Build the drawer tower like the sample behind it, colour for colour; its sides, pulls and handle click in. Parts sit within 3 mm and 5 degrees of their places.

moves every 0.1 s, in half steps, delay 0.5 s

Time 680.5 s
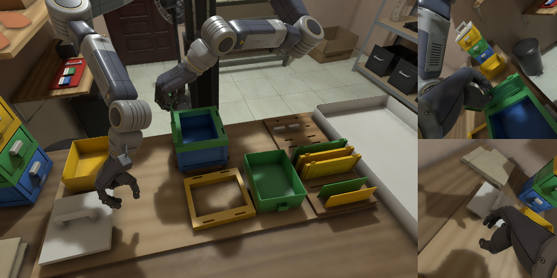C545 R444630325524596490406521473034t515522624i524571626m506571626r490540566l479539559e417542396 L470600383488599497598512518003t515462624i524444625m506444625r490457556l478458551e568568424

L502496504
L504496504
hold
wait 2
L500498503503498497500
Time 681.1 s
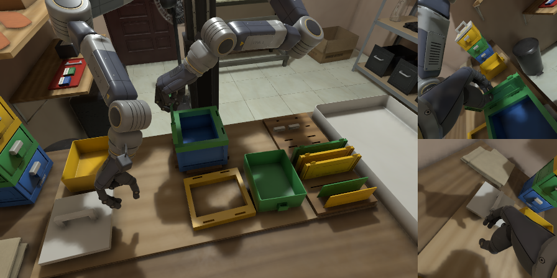C545 R444630325524596490406521473034t515522624i524571626m506571626r490540566l479539559e417542396 L470600383488599497598512518003t515462624i524444625m506444625r490457556l478458551e568568424

L500498503504496493500
L500500503503498494500
L500504503
L500504503
L503506503
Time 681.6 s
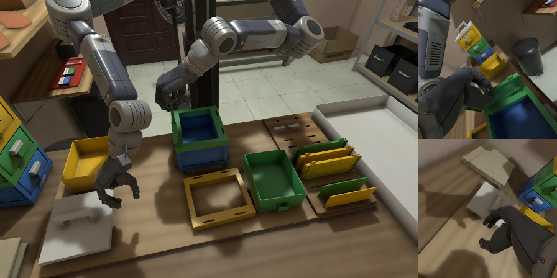C545 R444630325524596490406521473034t515522624i524571626m506571626r490540566l479539559e417542396 L470600383488599497598512518003t515462624i524444625m506444625r490457556l478458551e569568424

L503508503
L503510503
L502512504
L503516503
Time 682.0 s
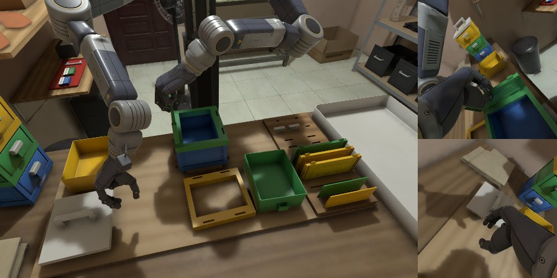C545 R444630325524596490406521473034t515522624i524571626m506571626r490540566l479539559e417542396 L470601383492600499598508520003t515462624i524444625m506444625r490457556l478458551e567567423

L503516503
hold
hold
hold
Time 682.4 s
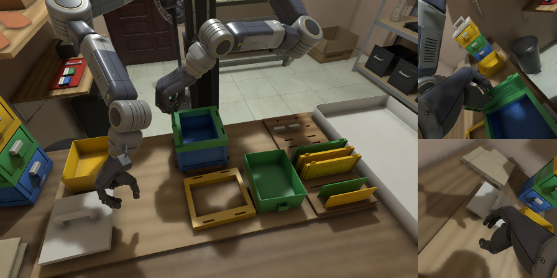C545 R444630325524596490406521473034t515522624i524571626m506571626r490540566l479539559e417542396 L470602383491600499598509520003t515462624i524444625m506444625r490457556l478458551e567568423

L503504503t503476490i498511496m499511495l500500501
L503506503t505463479i496518491m498518490r500500501
L503512503t507456472i495522489m498521488
L501520501i497523488m498522487
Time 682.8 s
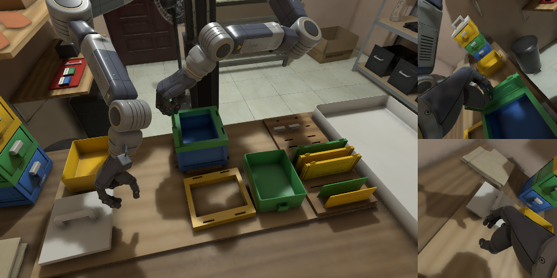C545 R444630325524596490406521473034t515522624i524571626m506571626r490540566l479539559e417542396 L470605383491600499598509520003t515462624i524444625m506444625r490457556l478458551e567569424

L501526501r500500499
L503534503t507456471i496522489
hold
L506532503
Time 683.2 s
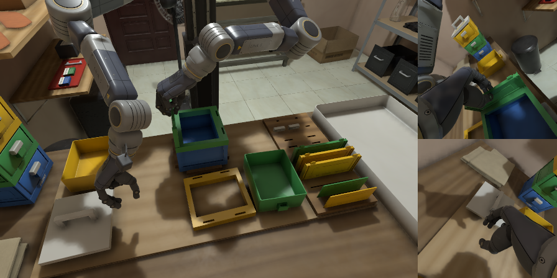C545 R444630325524596490406521473034t515522624i524571626m506571626r490540566l479539559e417542396 L470605383491600499598509520002t515461624i522444625m507444624r490457556l478458551e567569424

hold
L504530501
L504518501
L503506503e501492496
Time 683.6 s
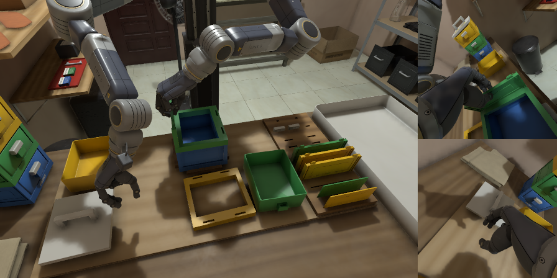C545 R444630325524596490406521472034t515522624i524571626m506571626r490540566l479539559e417542396 L470605383490599498597510520001t515460624i523444625m506444624r490457556l478458551e567570425

L503496503
L501488501
L501488501
hold
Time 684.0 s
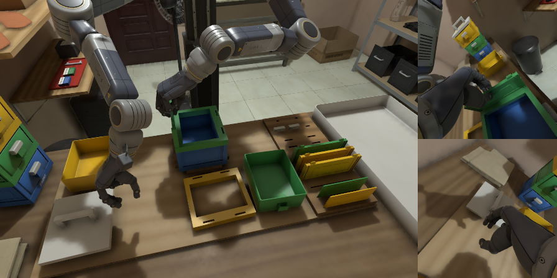C545 R444630325524596490406521472034t515522624i524571626m506571626r490540566l479539559e417542396 L470605383490599498597510520001t515460624i522444625m506444624r490457556l478458551e567570425

hold
L502496504
Lt505465481i498518492m499517491
L501502501t501487495i499506498m500506497
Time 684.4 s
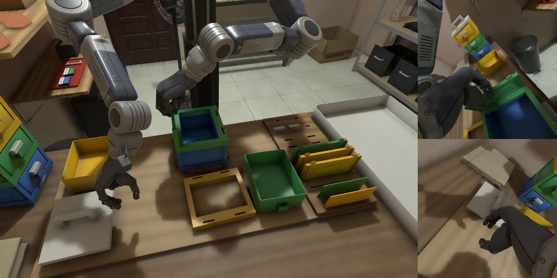C545 R444631324524596490406521473034t515522624i524571626m506571626r490540566l479539559e417542396 L470604383492600499598508520001t515460624i522444625m505444625r490457556l478458551e567569424

L501506501t499501500i499499500m498499500
L502504504t498501499i497497500m496497500
L502498504t499502500i499496500m499497500
L502486504t500503500i499496500m500496500
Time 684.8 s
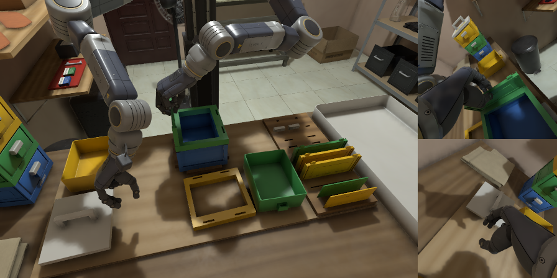C545 R444630325524596490406521473034t515522624i524571626m506571626r490540566l479539559e417542396 L470604383491600499598509520001t515460624i523444625m506444625r490457556l478458551e567568424

L503474503t500506500i499495500m500496500r500502504l501502503
L503454503t500505500i500499500m500498500r500501503l500501503
L507434504500498500500i501500500r500502507l500501504
L527422500500490500500r500500504e524466489
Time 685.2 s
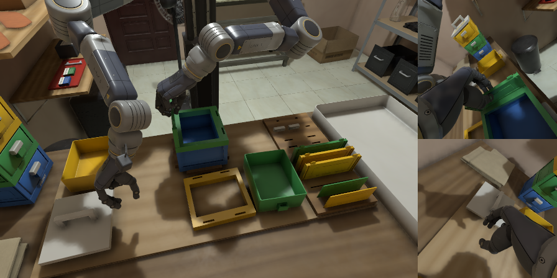C545 R444630325524596490406521473034t515522624i524571626m506571626r490540566l479539559e417542396 L470604383492600499598509520007t515463624i524442625m506441625r490457556l478458551e567569424

L554426498499480501500r500500504e544470500
L576456497499472501500r500500502l501500502e560492520
L590490496499466501500r500500502e567514537
L596512496499462501500e566526550
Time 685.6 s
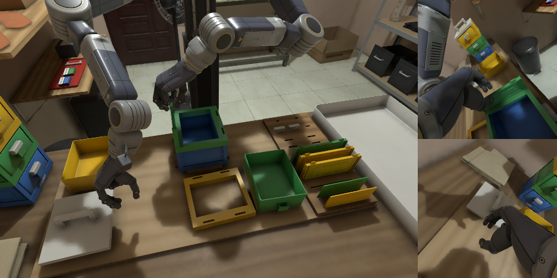C545 R444630325524596490406521473034t515522624i524571626m506571626r490540566l479539559e417542396 L471597383491600499598509520016t515468624i523438625m506438625r490458559l478460554e567566423

L595518495499462501500r500501502l500500501e562530557
L595522495497464500500
L595522495499464499500l500501501
L595520495500464500500
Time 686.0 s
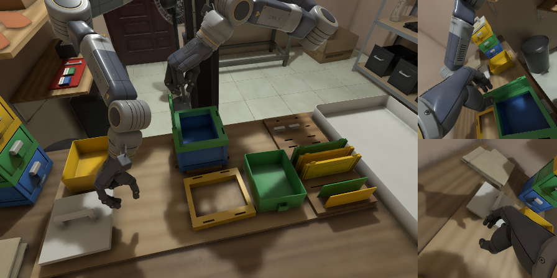C545 R444630325524596490406521473034t515522624i524571626m506571626r490540566l479539559e417542396 L483585382491600496593510536016t515469624i524438625m506438625r490459564l478460557e576561423

L593520494499464501500e536526564
L595522495497462500500l501500501e532524565
L595522495497462500500
L592520495497464500500
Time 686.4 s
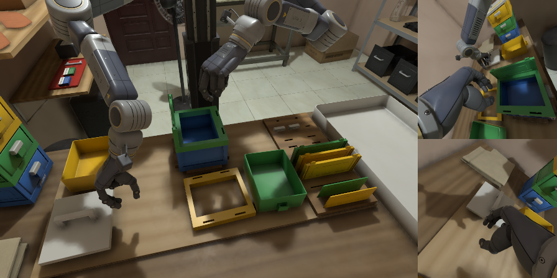C545 R444630325524596490406521473034t515522624i524571626m506571626r490540566l479539559e417542396 L504589380492599492579511560016t515469624i524438625m506438625r490460566l478460558e590568436

L592520495499464499500
L593520494500464500500
L593522494499464501500e503518552
L593522494497462500500e501516550
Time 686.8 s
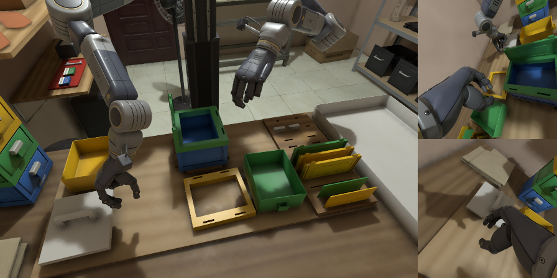C545 R444630325524596490406521473034t515522624i524571626m506571626r490540566l479539559e417542396 L525594379493599489559513580016t515469624i524438625m506438625r490460566l479461559e598574451

L595520495497462500500e496516543
L593520496497464500500e493516537
L592522495499464499500e490516532
L592528492500462500500e485516525
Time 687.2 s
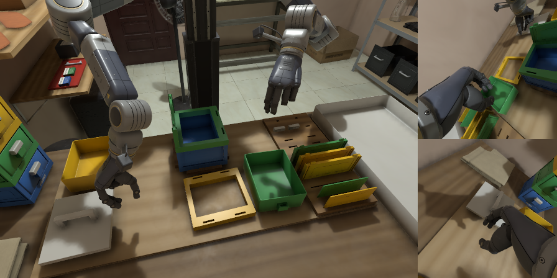C545 R444630325524596490406521473034t515522624i524571626m506571626r490540566l479539559e417542396 L545599377496599486535514593016t515469624i524438625m506438625r490460566l479461559e600581465

L589538492499464501500e482518522
L575558496497470500500e477524525
L554574498497478500500e470526524
L530574500499488499500
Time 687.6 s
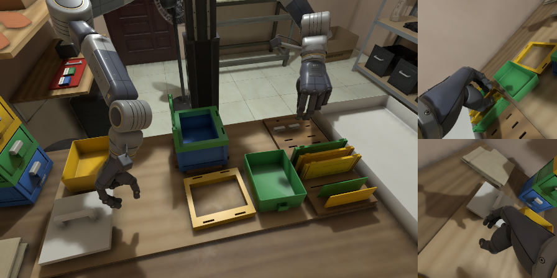C545 R444630325524597490406521473034t515522624i524571626m506571626r490540566l479539559e417542396 L566603375499599484508516598016t515469624i524438625m506438625r490460566l479461559e599585475

L511564502
L501550501
L501540501500498500500
L499532501
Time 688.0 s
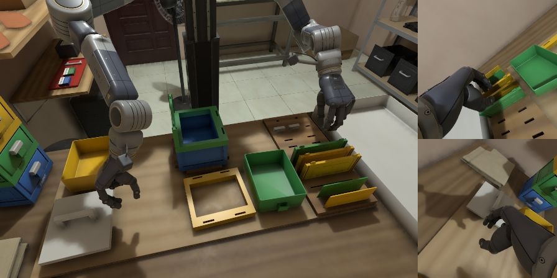C545 R444630325524597490406521472034t515522624i524571626m506571626r490540566l479539559e417542396 L583614374503599483483517597016t515469624i524438625m506438625r490460566l479461559e595589481

L499524501
L499514504
hold
hold
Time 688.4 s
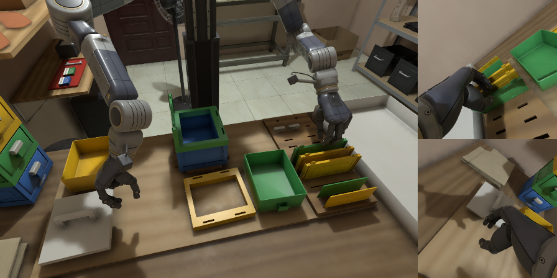C545 R444630325524596490406521473034t515522624i524571626m506571626r490540566l479539559e417542396 L586627374504598483480517596016t515469624i524438625m506438625r490460566l479461559e589593485

hold
hold
hold
L500498500
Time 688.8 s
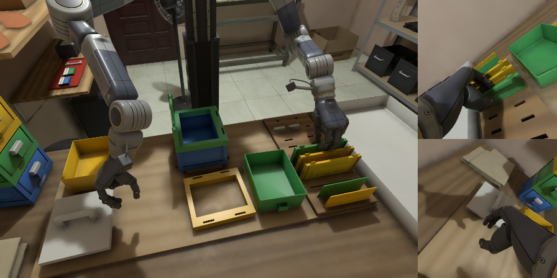C545 R444630325524597490406521473034t515522624i524571626m506571626r490540566l479539559e417542396 L586632374503599483479517596016t515469624i524438625m506438625r490460566l479461559e587595486

hold
L499498501
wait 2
L499500501t500496500i500504500m501504500
L499500499
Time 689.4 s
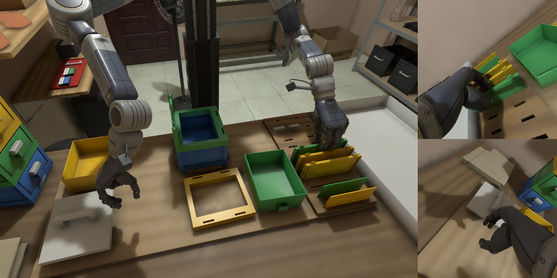C545 R444630325524597490406521473034t515522624i524571626m506571626r490540566l479539559e417542396 L586632373504599483479517596016t515469624i524438625m506438625r490460566l479461559e587595486

Lt500496500i500504500m500504500
L501498501t500496500i500504500m500504500
Li500504500m500504500
L500496503t500501500i500505500m500505500
L500488503t500496498i499501499m500501499
L500476503t501487496i499504498m499503498r500500498l500500498
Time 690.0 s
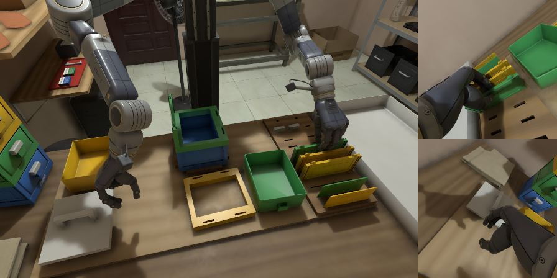C545 R444630325524597490406521473034t515522624i524571626m506571626r490540566l479539559e417542396 L586632373504599483479517596009t515465624i524441625m507441625r490460566l479461559e587595485

L499456501t502479492i498506497m499506496r500500497e522486491
L497438503500502500500t502480493i498508497m499508496r500500497l500500497
L487418505500508500500i498509497m499509496r500500497
L476408508500514500500r500500497l501500498
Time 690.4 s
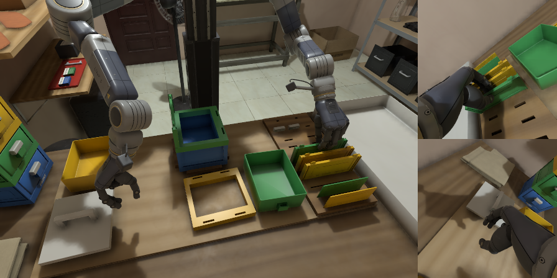C545 R444630325524597490406521473034t515522624i524571626m506571626r490540566l479539559e417542396 L586631373504599483479517596006t515466625i524445626m507445626r490460566l479461559e587595485

L459418511501524499500t502483493r500500497l501499498
L444440514501532499500r500500497l500499498e536468482
L437460515500536500500e529472486
L436472517501536501500r500499497l500500498
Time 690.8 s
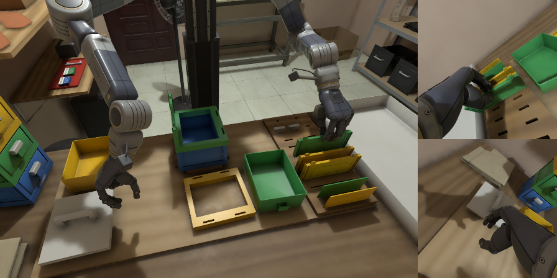C545 R444630325524597490406521473034t515522624i524571626m506571626r490540566l479539559e417542396 L586621373503598483480517597003t515462624i523444625m506444625r490460563l479460557e591592484

L436476517503536500500
L437478515501536499500l500499498
L437478515501538499500
L436478517501538501500r499499499l500499499
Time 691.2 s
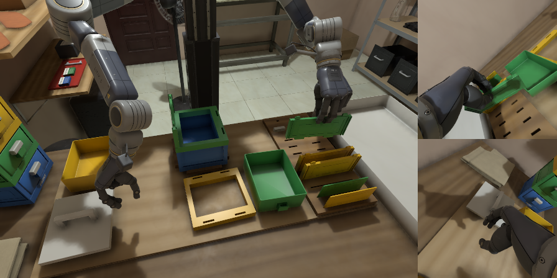C545 R444630325524597490406521473034t515522624i524571626m506571626r490540566l479539559e417542396 L576605375501599483500517599003t515462624i523444625m505444625r490460560l479459554e598586480

L438476517501536501500
L438476517501536499500e513474466
L437476515501536499500r500499499l500500499e511472461
L437478515501536501500e507476457
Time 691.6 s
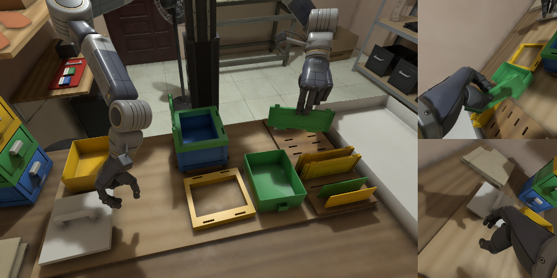C545 R444630325524597490406521473034t515522624i524571626m506571626r490540566l479539559e417542396 L562600378497599485527516595003t515462624i523444625m505444625r491459557l479459552e602582477

L437478515501536501500e503478456
L437478515501536499500
L437478515501536499500
L437478515500536500500
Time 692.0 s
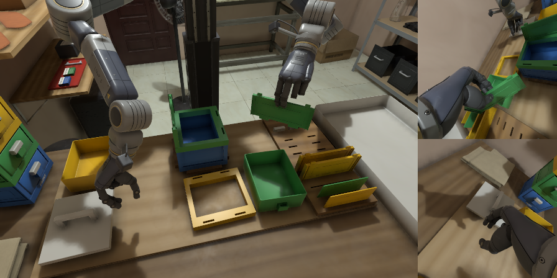C545 R444630325524596490406521473034t515522624i524571626m506571626r490540566l479539559e417542396 L548595381494599487552514584003t515462624i523444625m505444625r490458557l478458551e605577471

L437476515501536501500
L437476515503536500500
L436478517501536499500
L437484515500536500500e475478447
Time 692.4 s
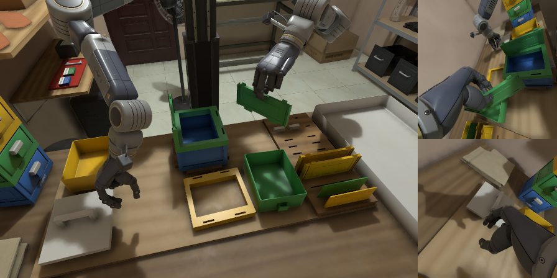C545 R444630325524597490406521473034t515522624i524571626m506571626r490540566l479539559e417542396 L534591384492599490573513567003t515462624i523444625m505444625r490458556l478458551e606572462

L440508515500534500500e471490457
L445534515501532501500t501483494i498510496r500499500e469508469
L464552510501522501500
L483558506500510500500
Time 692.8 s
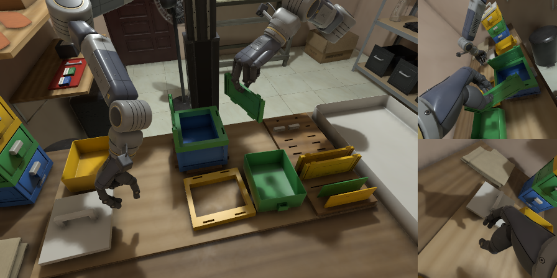C545 R444630325524597490406521473034t515522624i524571626m506571626r490540566l479539559e417542396 L520586387490599494589512545003t515462624i523444625m505444625r490458556l478458551e603568450

L496546504
L502528504
L503516503
L501510501
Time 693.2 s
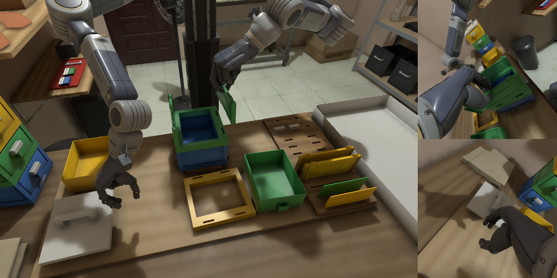C545 R444630325524597490406521473034t515522624i524571626m506571626r490540566l479539559e417542396 L508590390489599498597511522003t515462624i523445625m505444625r490457556l478458551e597566441

hold
hold
hold
L500500506
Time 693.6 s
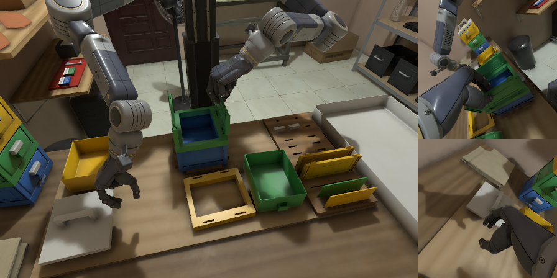C545 R444630325524596490406521473034t515522624i524571626m506571626r490540566l479539559e417542396 L506599390489599498597511519003t514463624i523445625m505445625r490457556l478458551e594571442

L499500507500500503500
L499502507
L500504506
L500506503
L501508501
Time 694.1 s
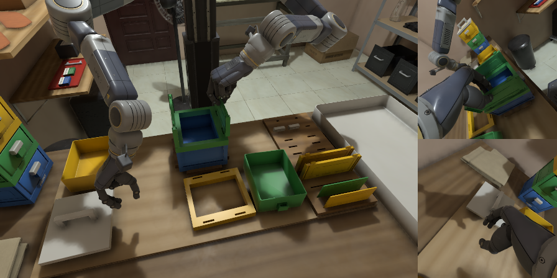C545 R444630325524596490406521473034t515522624i524571626m506571626r490540566l479539559e417542396 L507600390489599498597511520003t514463624i523445625m505445625r490457556l478458551e594571443

L501510501
L500510503
L500512503
L500512503
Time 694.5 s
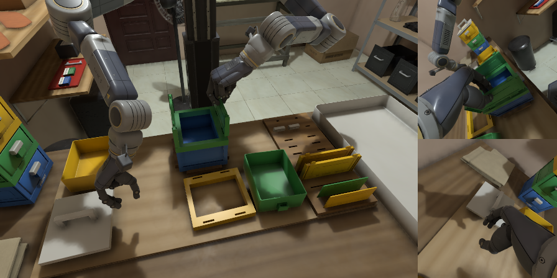C545 R444630325524596490406521473034t515522624i524571626m506571626r490540566l479539559e417542396 L506601391488599498597512520003t514463624i523445625m505445625r490457556l478458551e594573444

L500508503
hold
hold
L501504501t503471486i498515493m500514492l501500501
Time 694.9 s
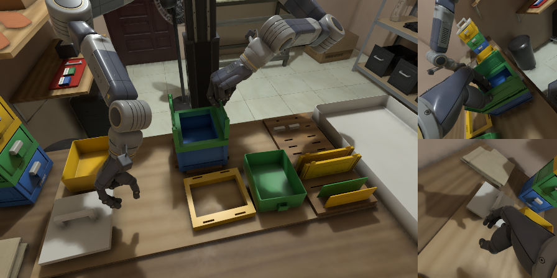C545 R444630325524596490406521473034t515522624i524571626m506571626r490540566l479539559e417542396 L506603391488599498597512519003t514463624i523445625m505445625r490457556l478458551e594574444

L501508501t506458474i496522488m499520487
L500514503t506457473m499521487
L502520504i494523488
L500528503e499504504
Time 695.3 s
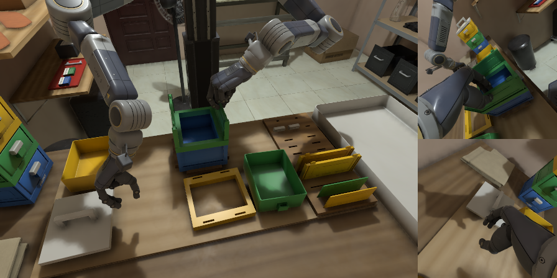C545 R444630325524596490406521473034t515522624i524571626m506571626r490540566l479539559e417542396 L506604391488599498597513520003t514463624i523445625m505445625r490457556l478458551e594575445

L500534503
L500534503t508457472
hold
hold
L500530503
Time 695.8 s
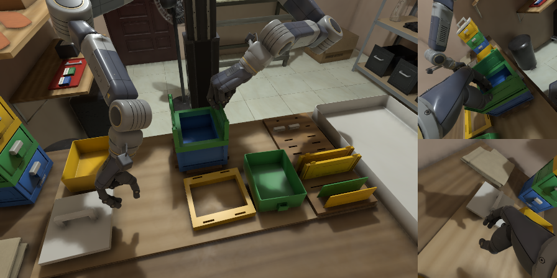C545 R444630325524596490406521473034t515522624i524571626m506571626r490540566l479539559e417542396 L506605391487599497597513520001t514461623i524445625m506445624r490457556l479458551e593575446

L500520503
L500506503
L500496503
L500490503501500499500
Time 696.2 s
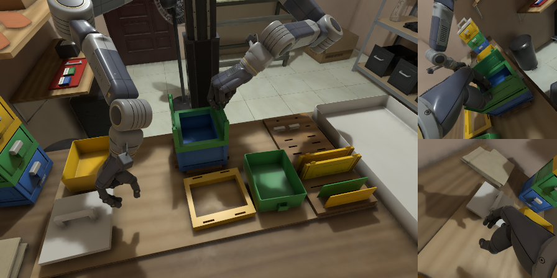C545 R444630325524596490406521472034t515522624i524571626m506571626r490540566l479539559e417542396 L506605391486599497597514520001t514461623i524445625m506445624r490457556l479458551e594575446

L500488503
hold
hold
L502498504
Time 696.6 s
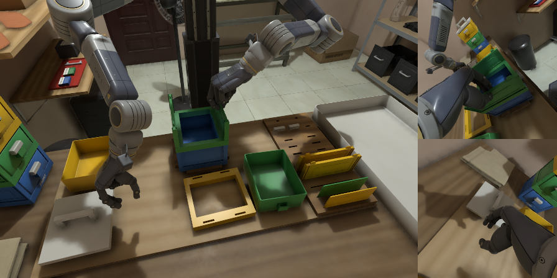C545 R444630325524596490406521473034t515522624i524571626m506571626r490540566l479539559e417542396 L506605391487599498597513520001t515461623i524445625m506445624r490457556l479458551e594574445

Lt505466482i496518492m499517491
L503502503t501488496i499506498m500506498
L503504503t499501500i499499500m499499500
L502504504t498501500i497498500m499498500
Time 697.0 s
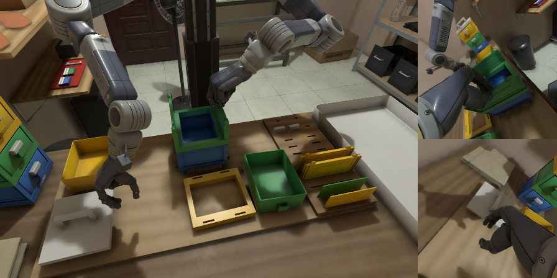C545 R444630325524596490406521473034t515522624i524571626m506571626r490540566l479539559e417542396 L506604391488599499597512520001t515461623i524445625m506444625r490457556l479458551e594574444

L500498503t499502499i500497499m499497499
L500486503t500503499i500496499m500496499
L500472503t500508500i499492500m500492500r500502503l500501502
L501452501500502500500m500494501r500501503l501502506
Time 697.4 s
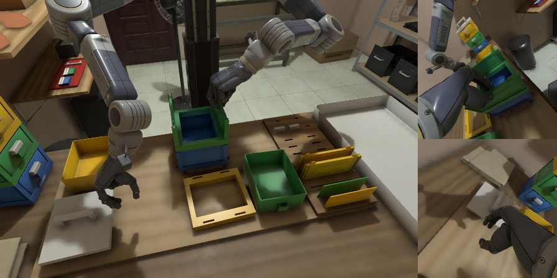C545 R444630325524596490406521473034t515522624i524571626m506571626r490540566l479539559e417542396 L506604391488599498597512520003t516462624i527445625m507444625r490457556l479458551e594574445

L506438503499504499500r500502506e507464474
L517448505498516496500r500500504l500501502e509462476
L527472506498528493500r500500504l500500502e505470480
L536498506500534492500t500500501r500500502e501480487
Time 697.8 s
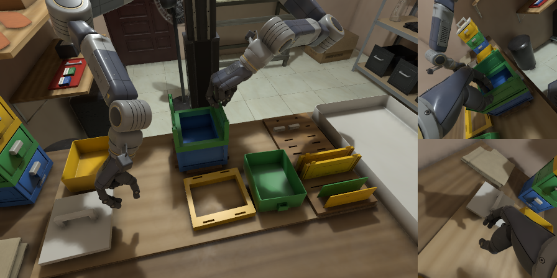C545 R444630325524596490406521473034t515522624i524571626m506571626r490540566l479539559e417542396 L506603391488599498597512520010t515465623i525440624m506440624r490457556l479458551e594574445

L538516506498536490500r500500502l500500502e500486492
L538524506498536490500r500500502l500500502
L540524507498536490500
L540524507498536490500r500501501
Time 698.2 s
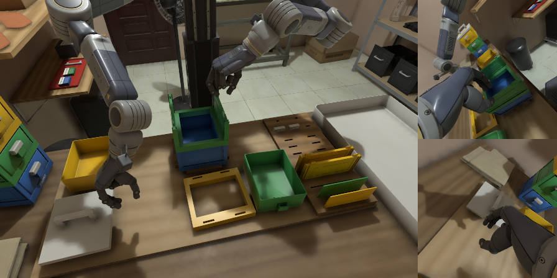C545 R444630325524596490406521473034t515522624i524571626m506571626r490540566l479539559e417542396 L509592391490599498599510511022t515472624i524434625m506435625r490459562l479460556e596567441

L538524506498538490500r500501501
L537524504498538490500
L537524501495536490500
L534524496495536490500e494484483
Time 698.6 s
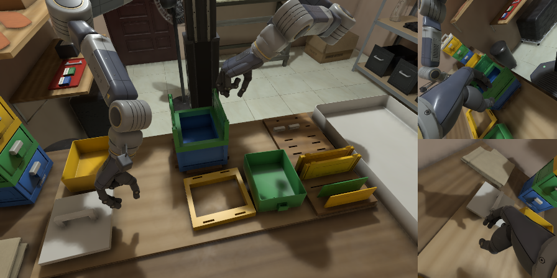C545 R444630325524596490406521473034t515522624i524571626m506571626r490540566l479539559e417542396 L517595392497600499599503485022t515472625i524434625m506435625r490459565l478461559e596564439

L529524492495538490500e491480478
L525524485494538492500e485480475
L523524481493536493500
L520524475493536493500
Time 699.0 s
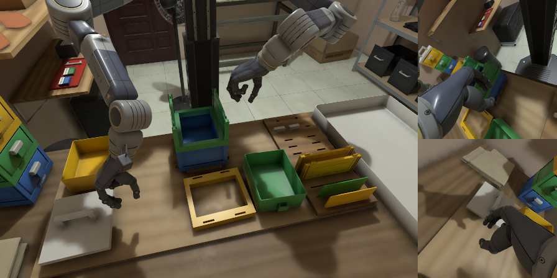C545 R444630325524596490406521473034t515522624i524571626m506571626r490540566l479539559e417542396 L526601393503600497591496458022t515472625i524434625m506435625r490460566l479460560e595562437

L519524471491536495500
L516524468491536495500
L516524468491538495500
L516522468491538495500
